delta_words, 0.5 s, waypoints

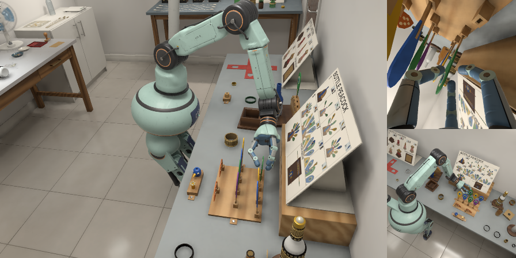R 196 751 790, -21 41 -89, 97 0 -23, 31, tips 0 -24 146, 20 12 146, -20 12 147. Base. Camera 1650, -4 59 81, 100 8 0

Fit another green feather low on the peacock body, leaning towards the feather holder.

R left 6 down 11 near 21 tipaway 0 open 1t500500500i500500500m500500500
